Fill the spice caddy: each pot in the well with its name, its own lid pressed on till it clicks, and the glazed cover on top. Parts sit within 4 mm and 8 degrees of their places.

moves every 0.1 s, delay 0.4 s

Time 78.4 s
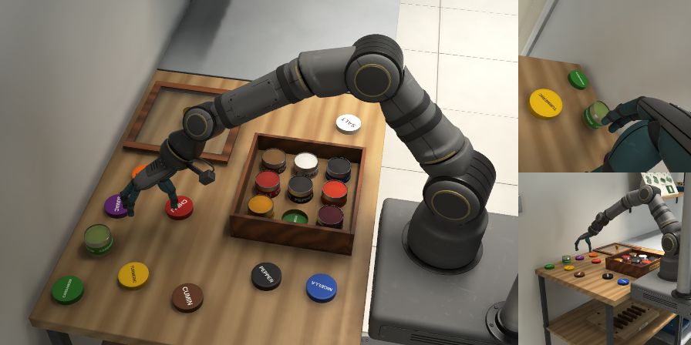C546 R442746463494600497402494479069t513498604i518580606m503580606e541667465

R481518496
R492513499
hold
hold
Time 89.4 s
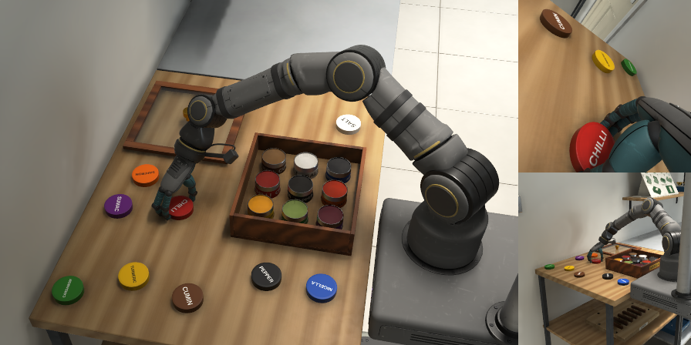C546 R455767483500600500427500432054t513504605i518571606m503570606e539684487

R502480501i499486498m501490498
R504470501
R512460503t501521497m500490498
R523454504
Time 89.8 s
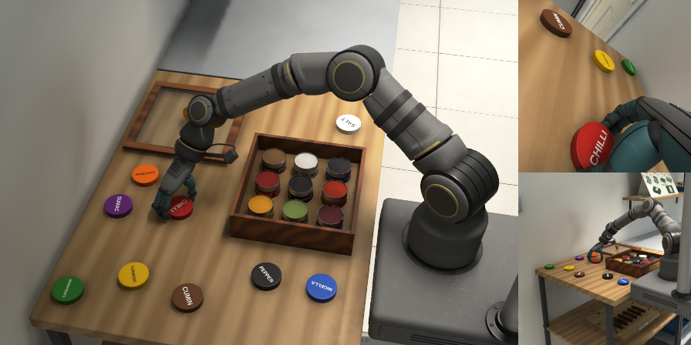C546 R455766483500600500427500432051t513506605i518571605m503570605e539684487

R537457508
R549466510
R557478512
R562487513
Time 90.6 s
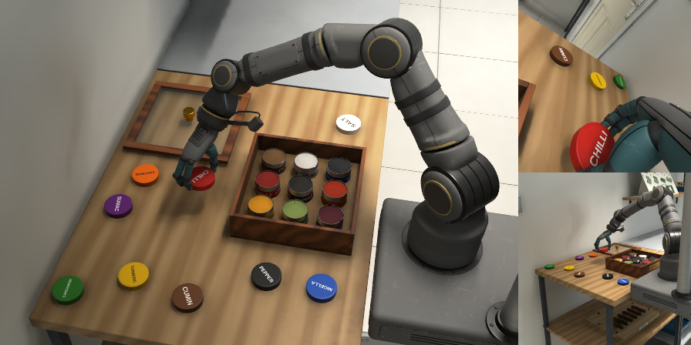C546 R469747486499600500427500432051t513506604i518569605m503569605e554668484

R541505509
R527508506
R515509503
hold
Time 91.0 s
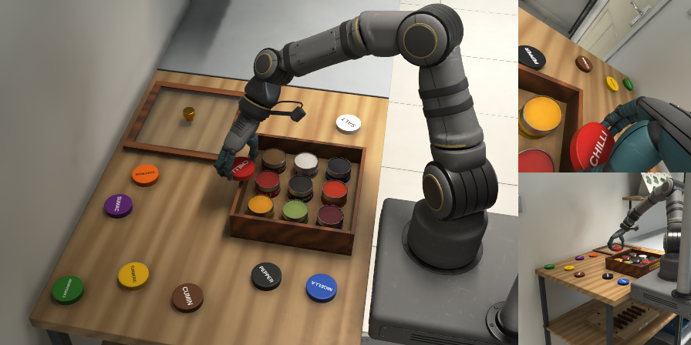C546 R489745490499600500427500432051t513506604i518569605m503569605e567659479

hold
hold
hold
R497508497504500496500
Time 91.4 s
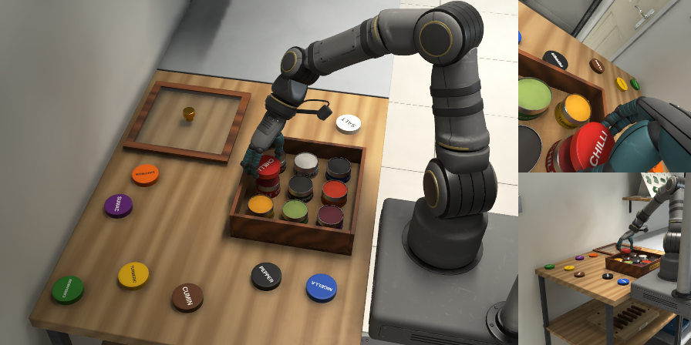C546 R500747492500600500427500432051t513506604i518569605m503569605e572657477

R495515495508500492500t500522498m501492499
R494518494508500492500
R496514496506500494500
R499509499503500496500
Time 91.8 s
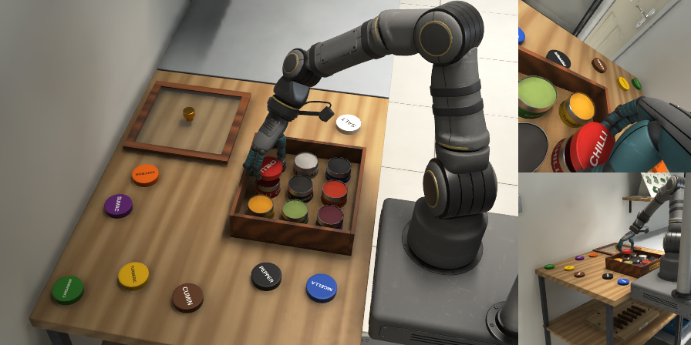C546 R501747492500600500427500432051t513506604i518569605m503569605e572657477

R501505502
R502502503500500500500
R503501503498500503500
R503503503495500506500
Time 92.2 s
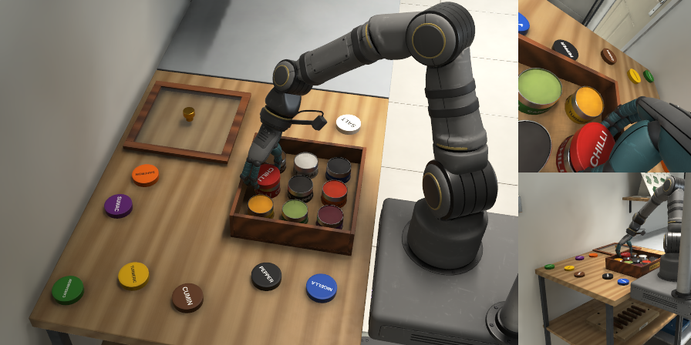C546 R500752491507599507427510432051t513506605i518569605m503569605e569657477

R502505502492500509500
R501504502493500507500
hold
R500500500498500502500
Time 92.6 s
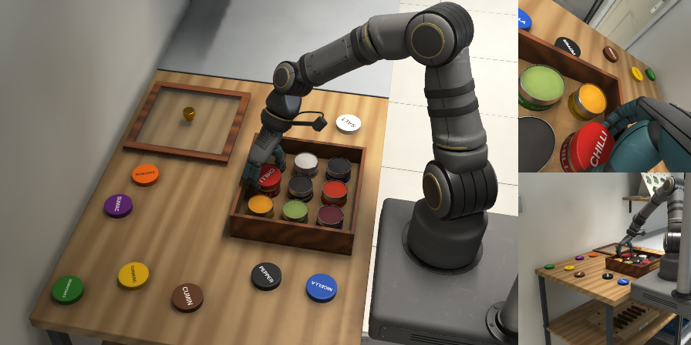C546 R500753491508599507427510432051t513506605i518569605m503569605e569658478

hold
hold
hold
R499502501t502534493i500480497m500488497
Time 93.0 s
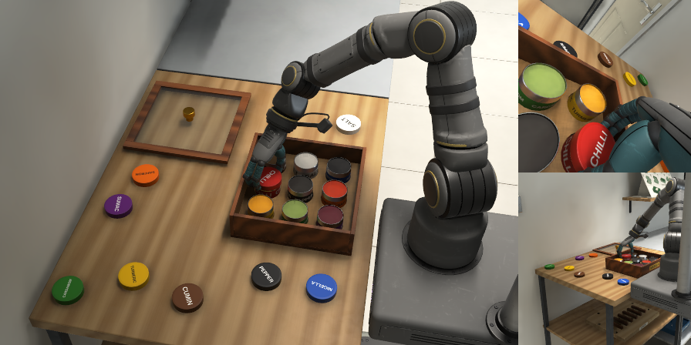C546 R501755492501600501427501432051t513506605i518569605m503569605e571659481

R499504500t503543487i499474494m500484496
R499506500t504544487i499473494
R500507500t504544486i499472493m501482496
R500509500
R500511500
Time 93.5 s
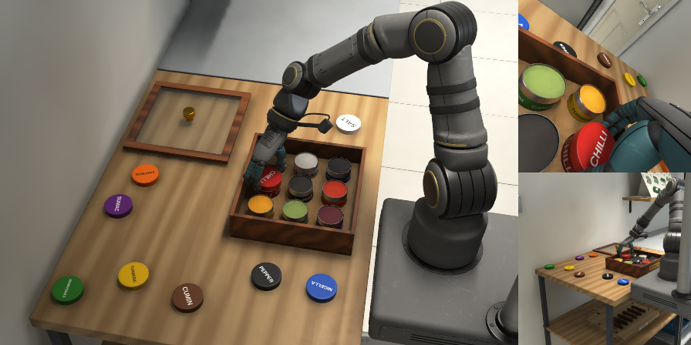C546 R501755492500600500427500432051t513506605i518569605m503569605e571659481

R500511500
hold
hold
hold
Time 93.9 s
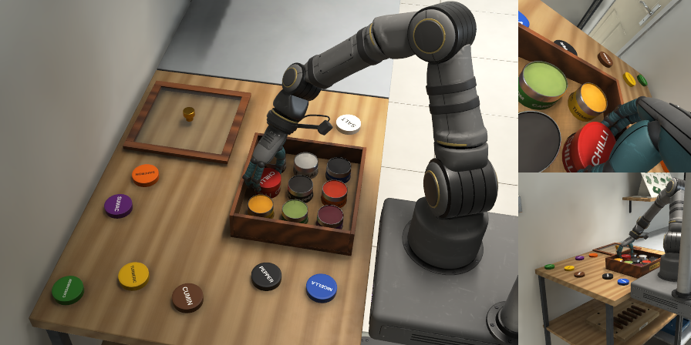C546 R501756492499600500427500432049t513507605i518569605m503569605e571660482

R500505500t501524497i499485498m500491499
R500501500t500501500i500500501m500499500
R500500500t500499500i500501500m500501500
R500499501t500499500i500502500m500502500
R500496501t500499500i500502500m500502500
R500492501t500498500i500502500m500503500
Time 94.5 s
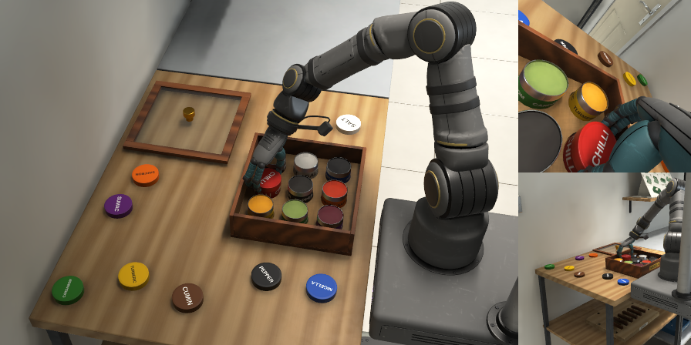C546 R501756492499600500427500432049t513507604i519569605m503568605e571660483

R499482500t500493500i500508500m500508500
R498472497t500491500i499512500m501513500
R490467484m501510500
R482468469t500497500i499505500
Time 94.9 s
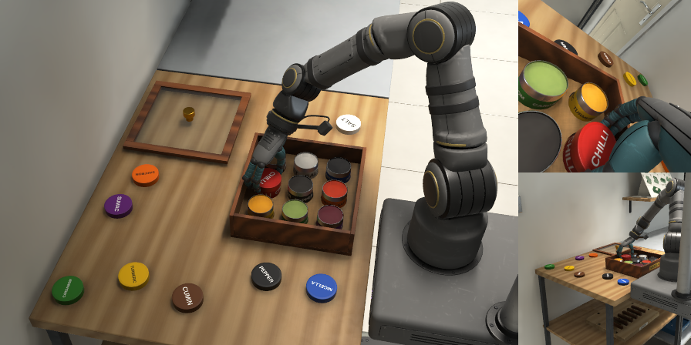C546 R501756492500600500427500432055t513503604i519571605m503571605e571660482

R473478454m500501500
R469489446t500501500i500499500
R466498442
R466503441
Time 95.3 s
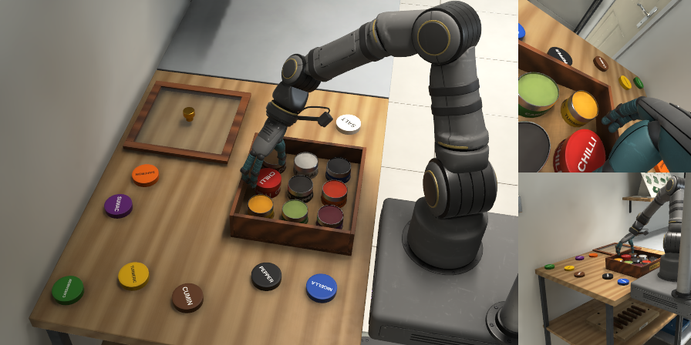C546 R500749491500600500427500432075t512495604i518583606m503582605e572657477

R465505441
R466505441
R465504441
R466505440
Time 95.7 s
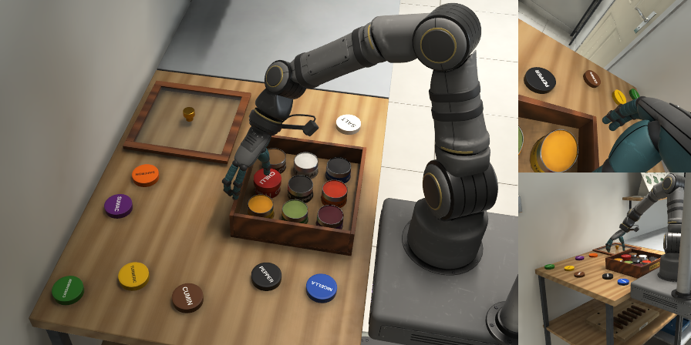C546 R491743475500600500427500432075t512495604i518583606m504583605e569655471

R465505440
R466508441
R467516444
R471526449
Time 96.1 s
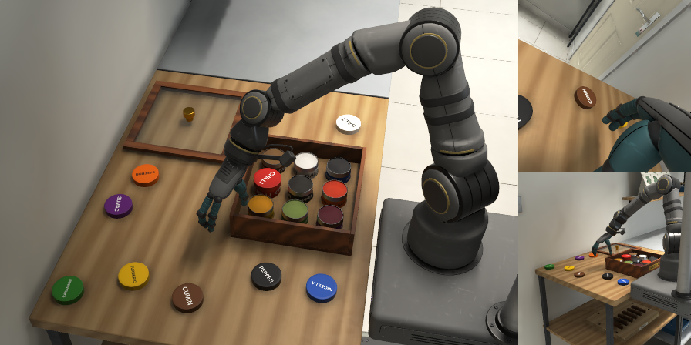C546 R480745456500600500427501432075t512495604i518583605m503583605e563656470

R478534462
R486537475
R493532488
R497525495
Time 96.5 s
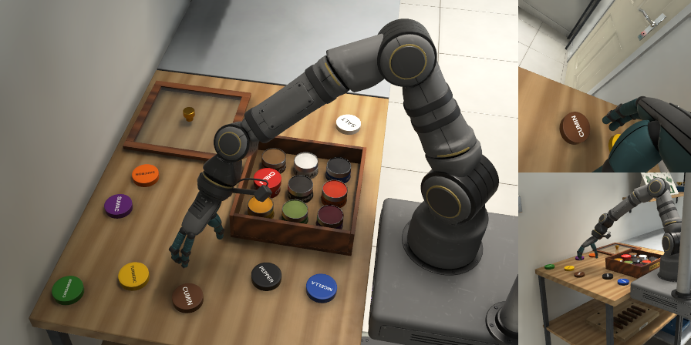C546 R469747438500600500427501432075t512495604i518583605m503583605e552660467

R500515499
hold
hold
hold
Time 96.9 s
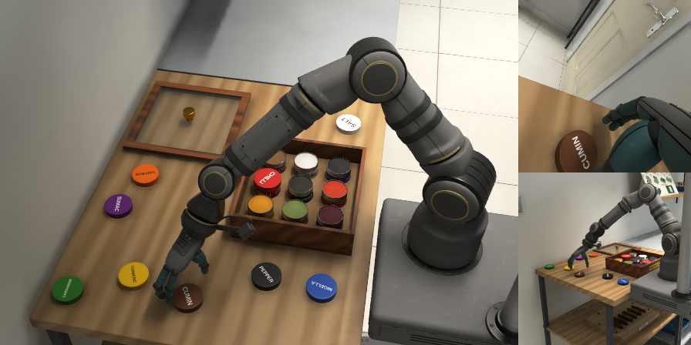C546 R463758427500600500427500432075t512495604i518583605m503583605e542666465

hold
R500507501t500506500i500495500m500495500
R500514501
R499515501t500506500m500495500
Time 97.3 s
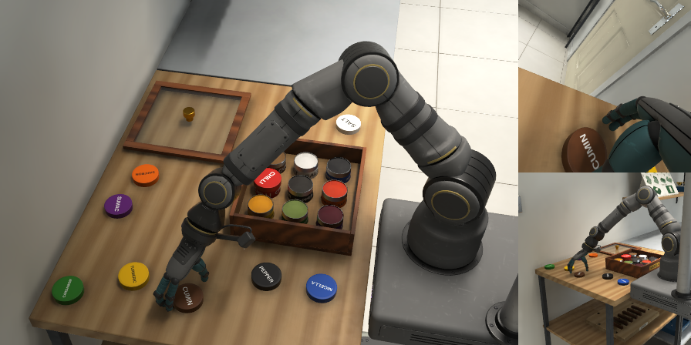C546 R463762427500600500427500432075t512495604i518583605m503583605e540668466

R499511501t500506500i500496500m500495500
Rt500506500i500496500m500495500
Rt500506500i500496500m500495500
Rt500506500i500496500m500495500
Rt500505500i500496500m500495500
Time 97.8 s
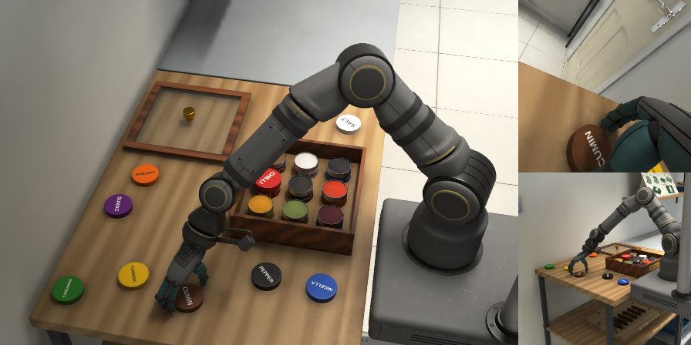C546 R463765427500600500427500432065t513501604i518578606m504578605e538670467

Rt500500501i500501500m500495500
Rt500505500i500498500m500499500
Rt501514499i500493500m500497499
Rt501523497i500487499m500495499
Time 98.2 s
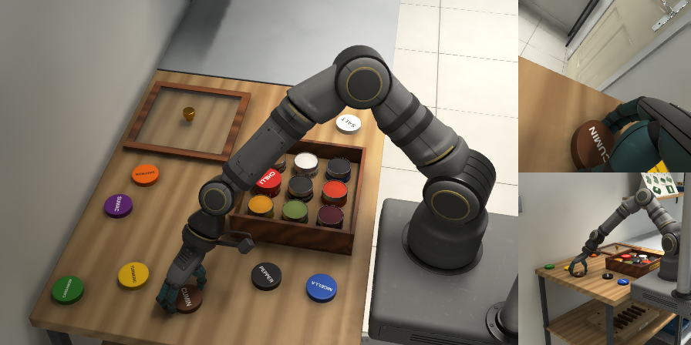C546 R463767427500600500427500432054t513507604i518574605m504573605e538671467

R500496501i500487499m500493499
R501490501t501521497i499485499m500491499
R502480503
R503469505
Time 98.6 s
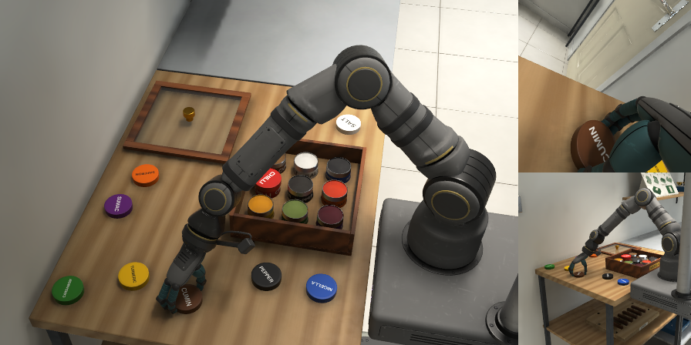C546 R463767427500600500427500432052t513509605i518573605m503572605e538671467

R507461514
R513457527
R520461540
R525470550
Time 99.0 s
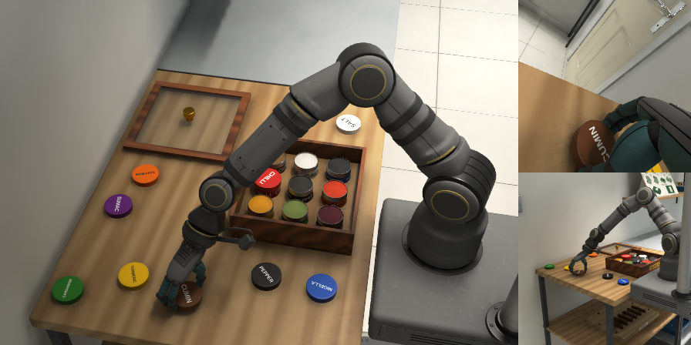C546 R463763427500600500427500432050t512509605i518572605m503571605e539669467

R528480556
R529487560
R530491561
R530492562
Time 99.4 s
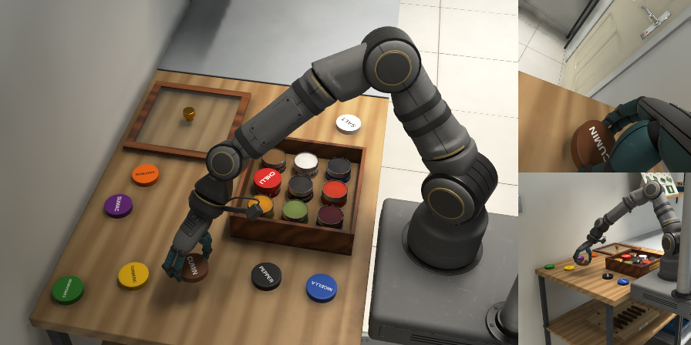C546 R467750436500600500427500432050t512509605i517572605m503571605e548662467

R531493561
R531492561
R531493561
R530493561
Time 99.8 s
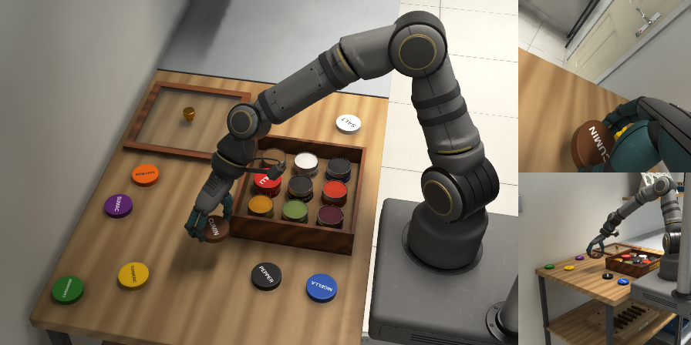C546 R476746454499600500427500432050t512509605i517572605m503571605e559658472

R530493562
R531493562
R531494562
R531496561
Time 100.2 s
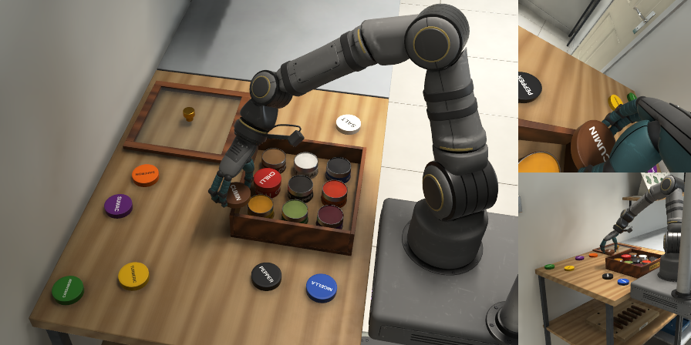C546 R486744474499600500427500432050t512509605i517572605m503571605e567657474

R528502556
R523510547
R516516533
R509518519
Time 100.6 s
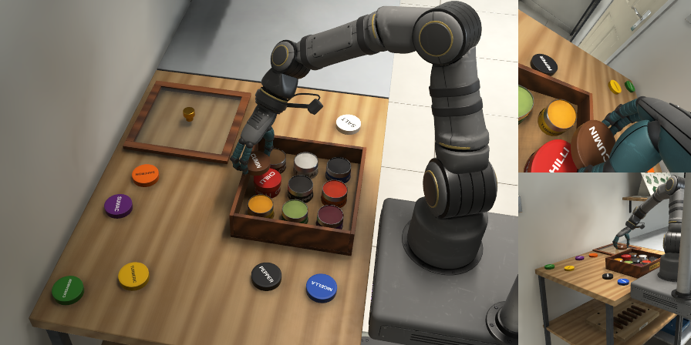C546 R496741493500600500427500432050t512509605i517572605m503571605e572657477

R504515509
hold
hold
hold
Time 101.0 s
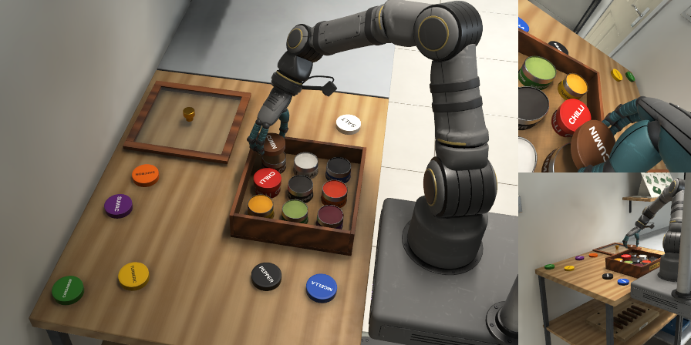C546 R503744507500600500427500432050t512509605i517572605m503571605e574660484

hold
R498508498504499496500
R497515497507499492500
R496518496508499492500
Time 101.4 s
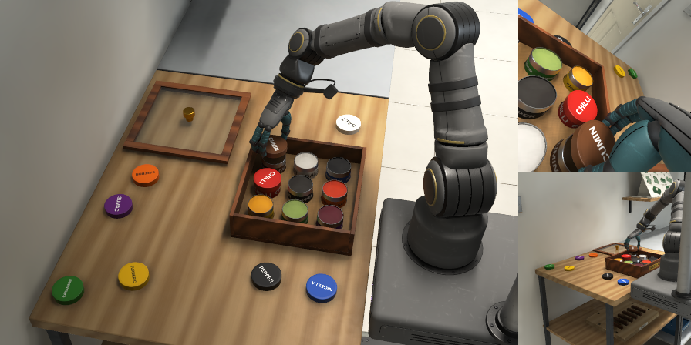C546 R504747509500600500427500432050t512509605i517572605m503571605e574662486

R497514498506500493500
R499509499
R501505502
R502502503500500501500
R503501503498500503500
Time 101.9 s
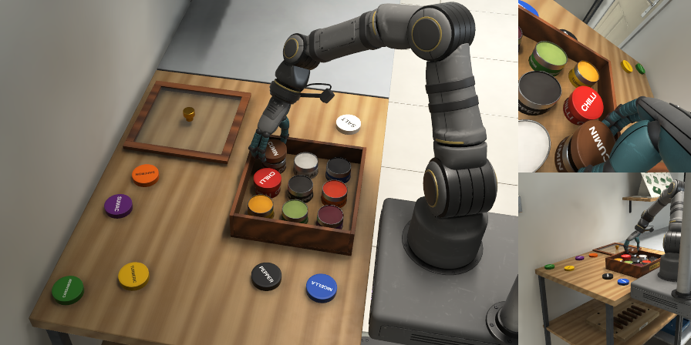C546 R504751508506600505428508431050t512509605i517572605m503571605e571662486

R503503503495500506500
R502505502492500508500
R501504502493500507500
R500502501
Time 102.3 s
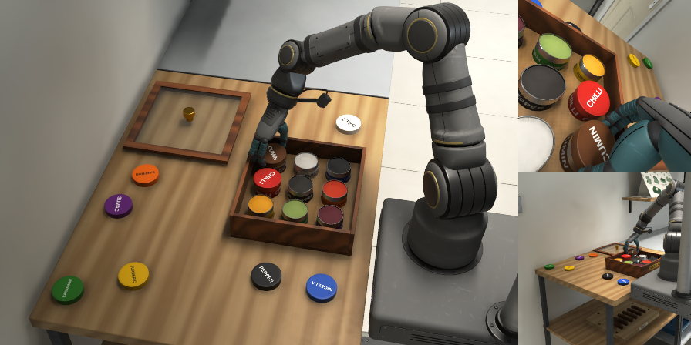C546 R504753509509599508428512432050t512509605i517572605m503571605e570662486

hold
hold
hold
hold
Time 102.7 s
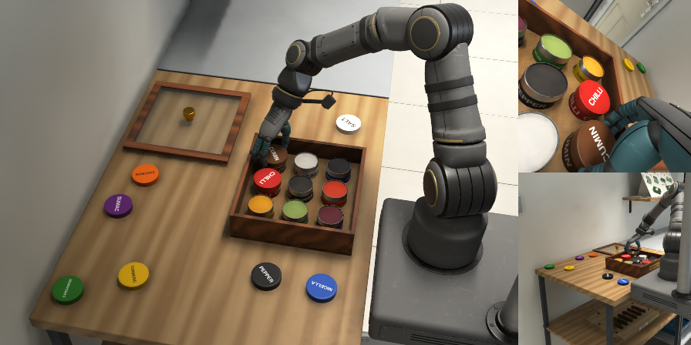C546 R504755509502600502428502431050t512509605i517572605m503571605e572664489

R500502500t502526494i500483498m501491498
R500504500t503539487i500474495m501486497
R500506500t504543485i499471494m501485497
R500508500t504543484i499470493m500483496
R500509500
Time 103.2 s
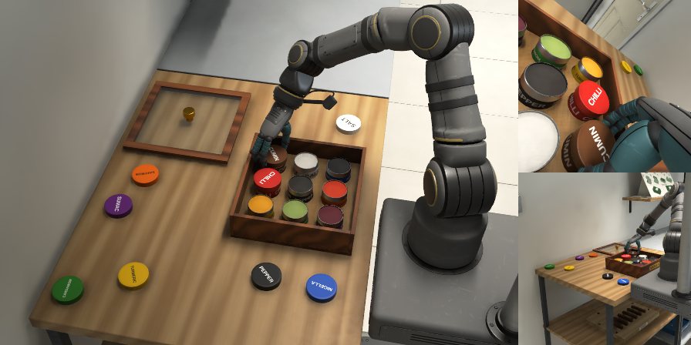C546 R504755509500600500428500431050t512509605i517572605m503571605e573665489

R499511500
R499511500
hold
hold
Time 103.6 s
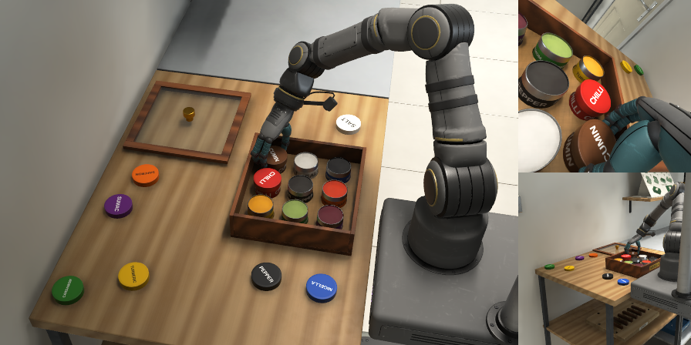C546 R504756509500600500428500431049t512510604i518572605m503571605e573665490

hold
R500505500t502524496i499485499m500492499
R500501500t500501500i500500501m500500501
R500500500t500499500i500501500m500501500
R500499501t500499500i500501500m500501500
R500497501t500499500i500501500m500502500
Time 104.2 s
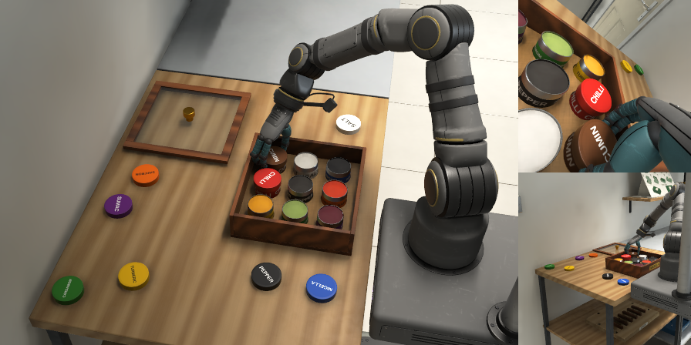C546 R504756509499600500428500431049t512509604i518571605m503570604e572665490

R500492500t500498500i500502500m500502500
R500481500t501491500i500508500m500509500
R496470500500501500500t501488500i500513500m501513500
R482465499500506500500t501490500i500509500
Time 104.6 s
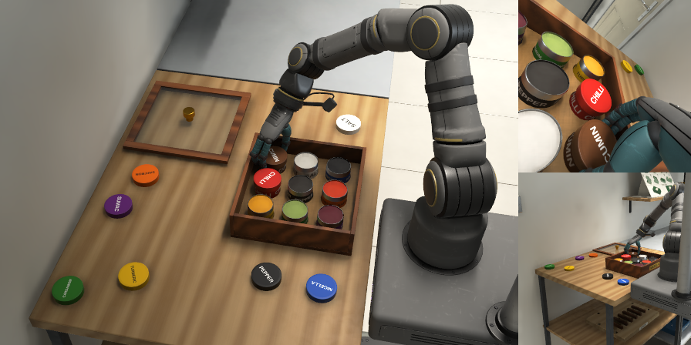C546 R504756509500600500428500431054t511506604i518574605m503572605e573665490

R465467499500511500500t501495500m501505500
R448480497500517500500i500498500m500499500
R437495497500520500500t500501500
R432507497500522501500
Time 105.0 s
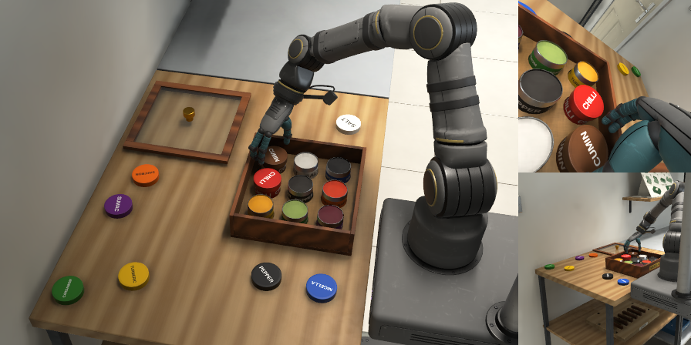C546 R504751509500600500427500431068t512500604i518581605m503579605e573663488

R430513497500522501500
R430516497500523501500
R429516497500523501500
R429517497500523501500
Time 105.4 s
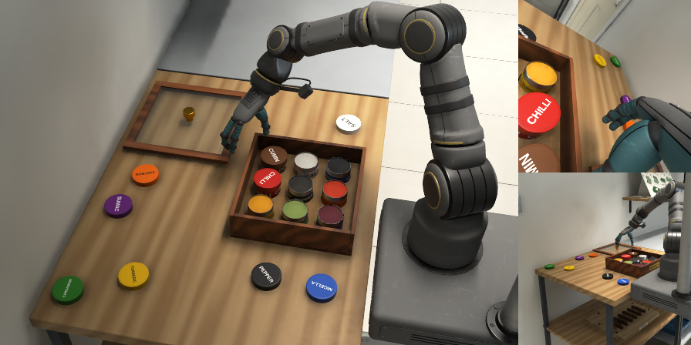C546 R488744509501600500416501445076t513495604i518583605m503583605e568663486

R429517497501522501500
R430519497501522501500
R432519497501522501500
R441521497501519501500
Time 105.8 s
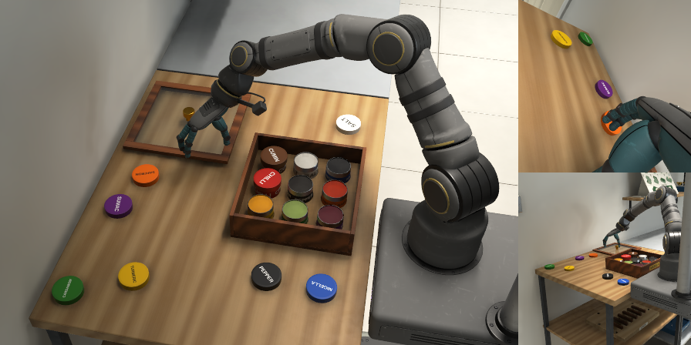C546 R466748508501600500405500467075t513496604i518583605m503583605e556669487

R452523497501515501500
R469522498501510501500
R482520499501506500500
R493514500
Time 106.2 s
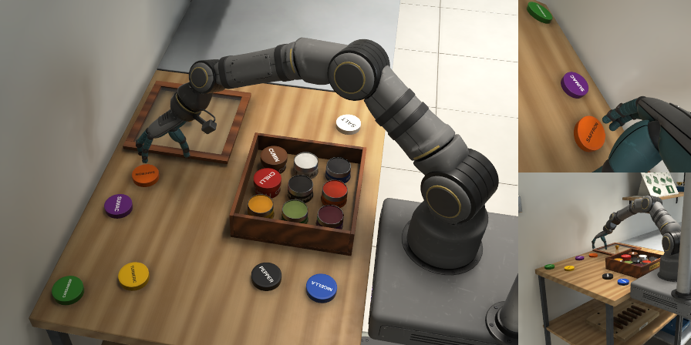C546 R447753507500600499401500488075t513496604i518583605m503583605e540680483

hold
hold
hold
hold
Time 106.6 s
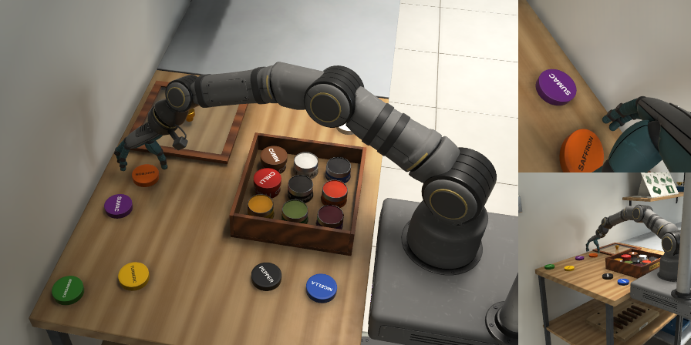C546 R435760506500600500400500502075t513496604i518584605m503583605e530691479

hold
R500507501t500507500i500494500m500495500
R501514501
R501515501m500495500
R501510501t500506500i500495500m500495500
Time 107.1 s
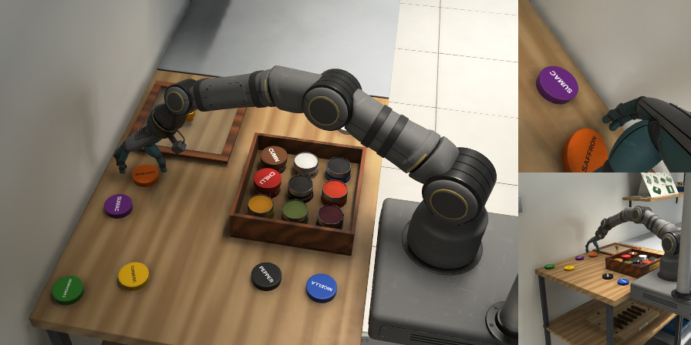C546 R434762506500600500400500503075t513496604i518584605m503583605e529692479

R500505501t500507500i500495500m500495500
Ri500494500m500495500
Rt500506500i500495500m500495500
Rt500500501i499500500m500495500
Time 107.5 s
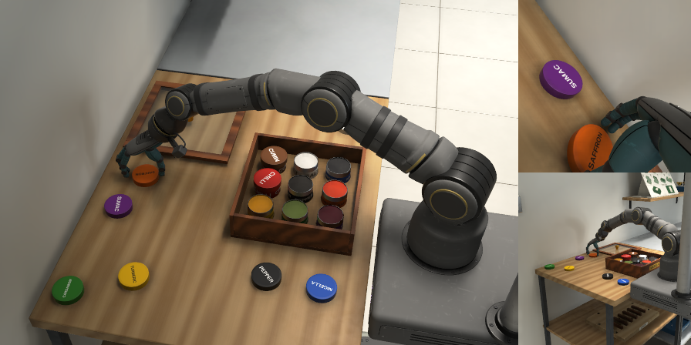C546 R434766506500600500400500503063t513503604i518577605m503578605e529694479

Rm500498500
Rt501509500i500495500
Rt501518498i500489500m500497500
Rt501524496i500485499m500494499
R501496500t501521497m500493499
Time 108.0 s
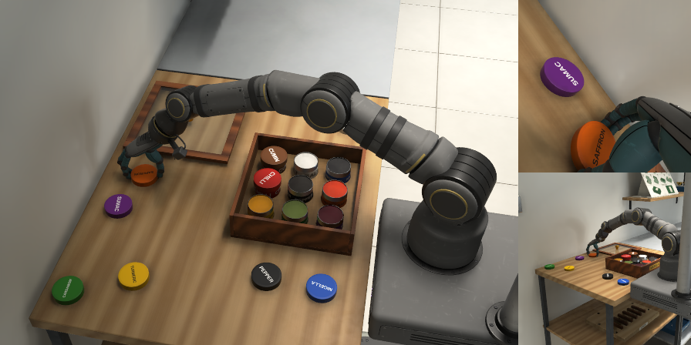C546 R434767507500600500400500503054t512506605i518573605m503572605e528695480

R501490500t501521497i499484499m500492499
R503480500
R506469499500499500500
R515460497500497500500
R529456494500494500500
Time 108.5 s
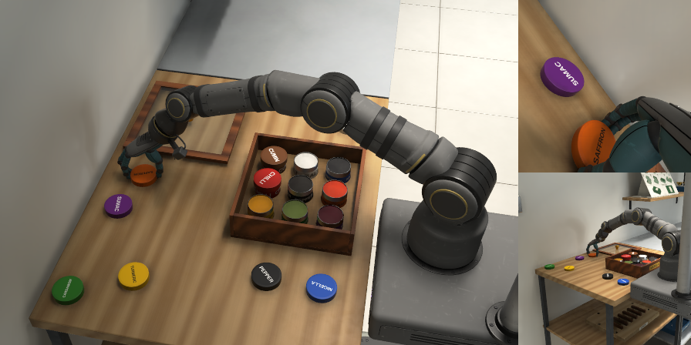C546 R434766507500600500400500503051t512509605i518573605m503572605e528695480

R544461491500491500500
R556470488500489500500
R563481486500488500500
R566488485499487500500
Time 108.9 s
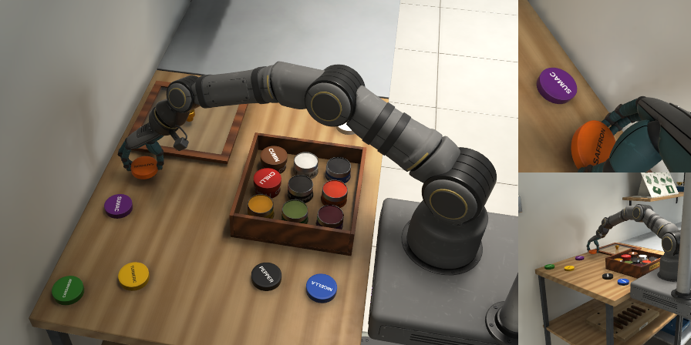C546 R435760506500600500400500502050t512509605i517573605m503572605e531689479

R567492485499486499500
R568493486499486499500
R568494486500486499500
R568494485500486499500
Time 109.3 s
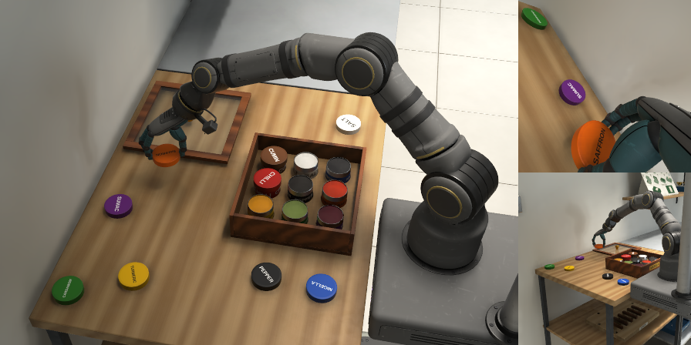C546 R451748503499600501400499492050t512509605i517573605m503572605e544672480

R568494485500486499500
R568494485499486499500
R568494486499486499500
R567495486499486500500
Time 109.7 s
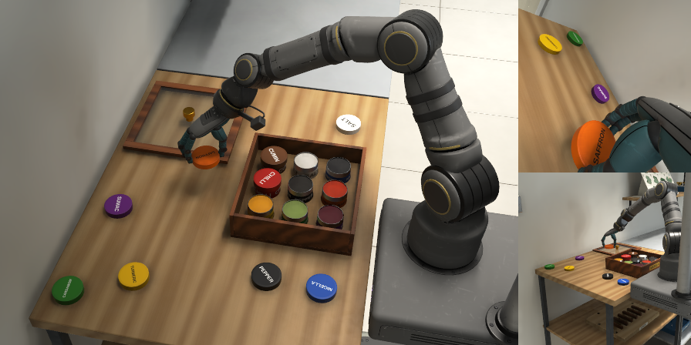C546 R472745499499600500403499477050t512509605i517573605m503572605e560662479

R567494486499486500500
R567494486499486500500
R567495486500487499500
R567497486500487499500
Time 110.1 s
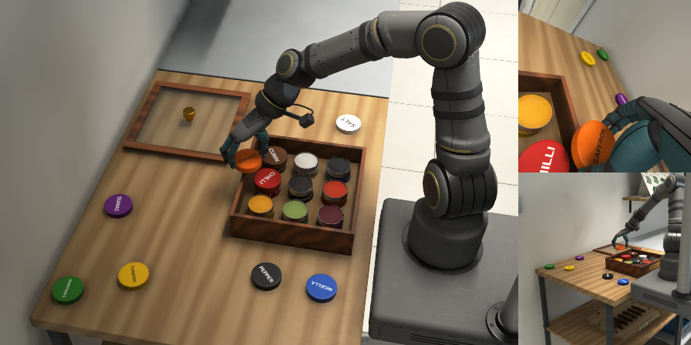C546 R494743494500600501407500463050t512509605i517573605m503572605e573654471

R561502486500488499500
R551510489499489500500
R536516492499492500500
R521518496
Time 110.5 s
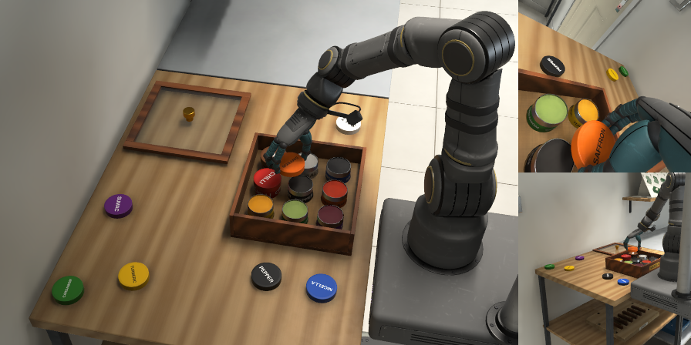C546 R512742490499600501413500451050t512509605i517573605m503572605e577650456

R510515498
hold
hold
hold
